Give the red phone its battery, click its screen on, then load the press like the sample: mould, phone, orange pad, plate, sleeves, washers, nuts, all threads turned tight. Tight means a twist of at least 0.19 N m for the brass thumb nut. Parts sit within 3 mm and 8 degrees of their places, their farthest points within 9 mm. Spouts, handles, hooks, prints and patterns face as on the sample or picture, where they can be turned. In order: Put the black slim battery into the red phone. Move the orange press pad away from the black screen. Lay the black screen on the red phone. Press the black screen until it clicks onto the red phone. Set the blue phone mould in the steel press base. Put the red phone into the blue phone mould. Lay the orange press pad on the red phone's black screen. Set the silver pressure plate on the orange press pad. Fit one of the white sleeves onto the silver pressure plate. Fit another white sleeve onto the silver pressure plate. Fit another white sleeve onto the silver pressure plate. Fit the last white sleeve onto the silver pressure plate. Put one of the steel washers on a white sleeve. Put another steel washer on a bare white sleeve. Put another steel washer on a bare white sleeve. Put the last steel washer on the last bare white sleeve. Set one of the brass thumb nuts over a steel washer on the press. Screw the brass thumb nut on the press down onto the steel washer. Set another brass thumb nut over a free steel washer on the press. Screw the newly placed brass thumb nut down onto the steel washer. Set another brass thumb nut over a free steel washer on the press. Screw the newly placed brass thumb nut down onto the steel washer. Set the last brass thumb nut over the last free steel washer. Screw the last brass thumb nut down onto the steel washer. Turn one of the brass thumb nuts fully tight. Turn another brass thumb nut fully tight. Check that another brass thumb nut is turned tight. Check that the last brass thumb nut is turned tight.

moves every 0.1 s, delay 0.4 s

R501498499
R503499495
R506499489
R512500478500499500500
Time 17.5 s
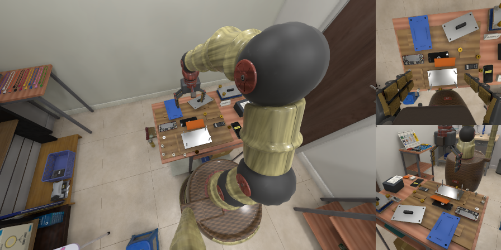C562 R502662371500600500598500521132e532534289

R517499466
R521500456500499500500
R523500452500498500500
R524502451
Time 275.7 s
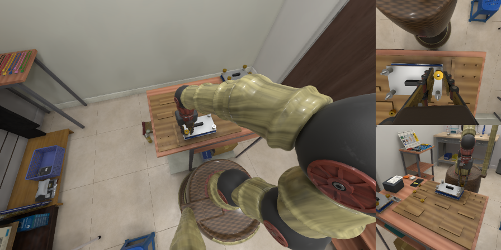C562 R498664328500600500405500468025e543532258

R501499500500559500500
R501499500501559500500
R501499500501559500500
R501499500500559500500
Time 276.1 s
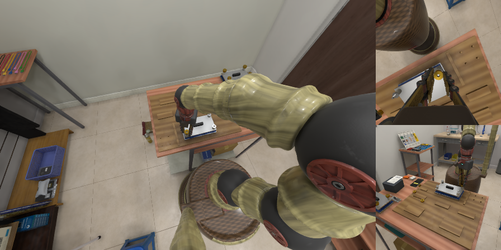C562 R498664328500600500404500529025e543532258

R501499500500558500500
R501499500501558500500
R501499499500558500500
R501498499500558500500
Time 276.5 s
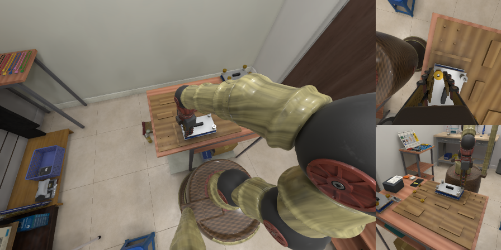C562 R498664328500600500458500591025e543532258

R501498499501558500500
R501498499500558500500
R501498499500558500500
R501498499500558500500
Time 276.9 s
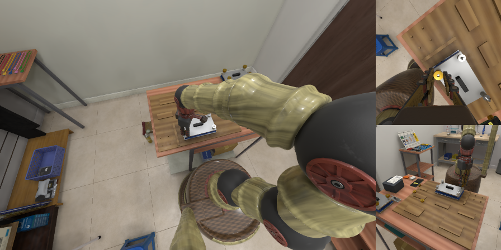C562 R498664328500600500539500592025e543532258

R501498499500559500500
R501498499500559500500
R501498499500558500500
R501498499500558500500
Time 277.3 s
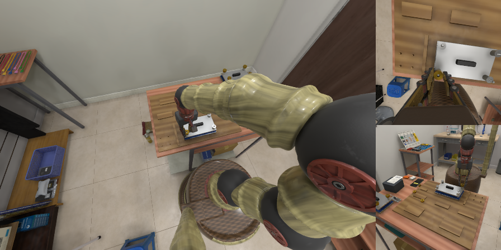C562 R498664328500600500594500533025e543532258

R501498499500558500500
R501498499500558500500
R501498499500558500500
R500498499500558500500
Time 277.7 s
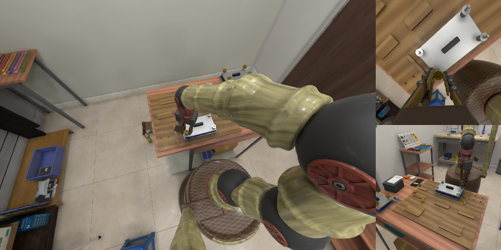C562 R498664328500600500588500452025e543532258

R500498499500558500500
R500498499500559500500
R500498499500559500500
R500498499500554500510
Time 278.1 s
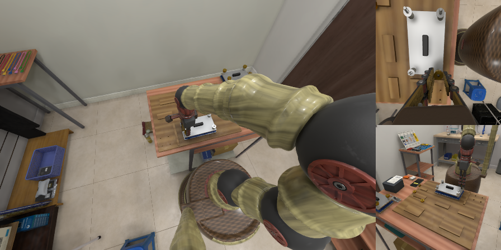C562 R498664328500600500524500403025e543531258

R500498500500535500509
hold
Re501503498
R501499499500500500500
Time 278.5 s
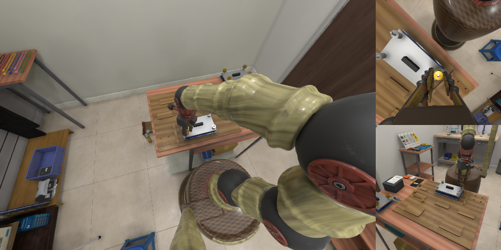C562 R498664328500600500444500417025e543531258

hold
hold
hold
R501498499500476500500
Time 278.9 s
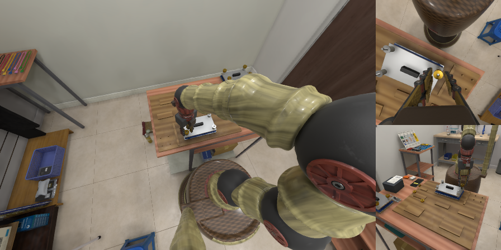C562 R497664328500600500428500431033e543532258

R501498499500453500500
R502499499500443500500
R502499499500442500500
R501499500500442500500
R501498500500442500500
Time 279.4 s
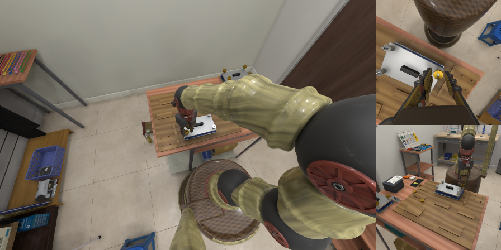C562 R498664328500600500436500423034e543532258

R501498499500442500500
R501498499500442500500
R501499499500442500500
R501499500500442500500
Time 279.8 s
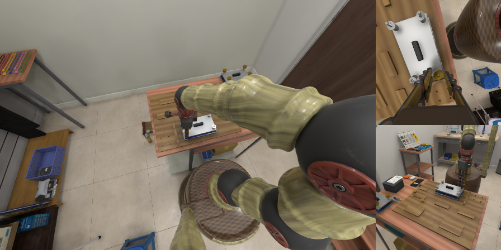C562 R498664328500600500513500401034e543532258

R501499499500442500500
R501498499500442500500
R501498499500442500500
R502498500500442500500
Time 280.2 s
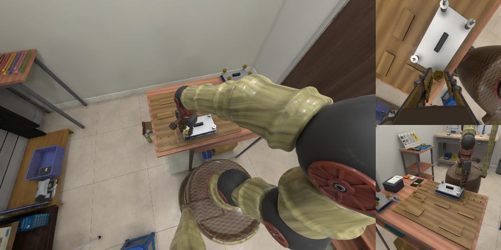C562 R498664328500600500582500443034e543532258

R502499500500442500500
R501499499500441500500
R501499499500441500500
R501498499500442500500
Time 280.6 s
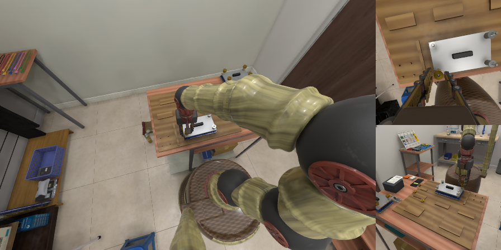C562 R498664328500600500597500523034e543532258

R501498499500442500500
R501498499500442500500
R501499500501442500500
R501499500501442500500
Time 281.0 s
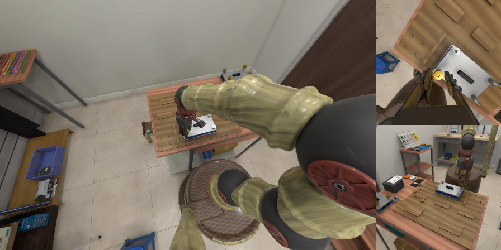C562 R498664328500600500548500588034e543532258

R501499499500442500500
R501498499500442500500
R501498499500442500500
R501498499500442500500
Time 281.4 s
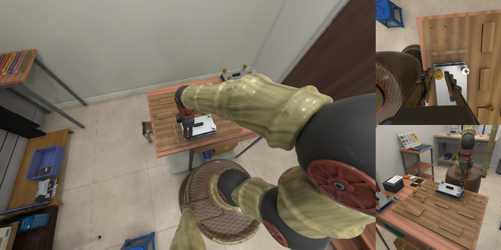C562 R498664328500600500467500594034e543532258

R501499499500442500500
R501499500500446500500
R501499499500465500500
R501498499500486500500
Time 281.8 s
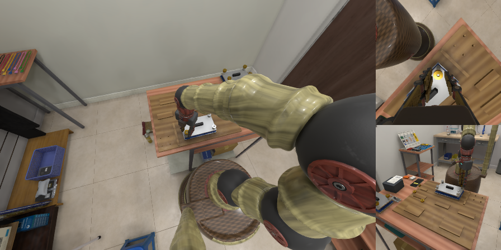C562 R498664328500600500408500539034e543532258

hold
R501499500500500501484
hold
R502499499
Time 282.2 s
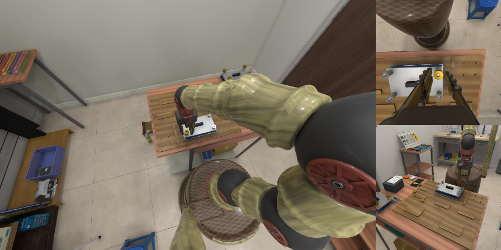C562 R498664328500600500405500470034e543532258

hold
hold
hold
hold
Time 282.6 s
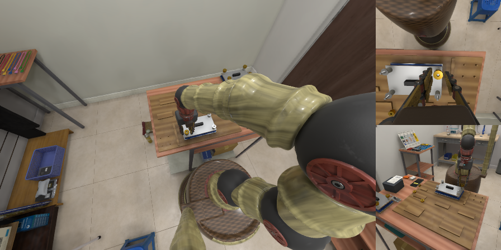C562 R498664328500600500405500468034e543532258

hold
R501498500500500499490
hold
hold
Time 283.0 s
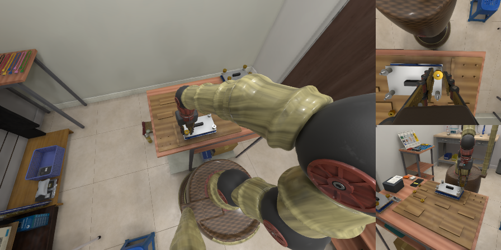C562 R498664328499600500405499468026e543532258

R502499499501500500500
R502499500501504500500
R502499500501523500500
R502499500500545500500
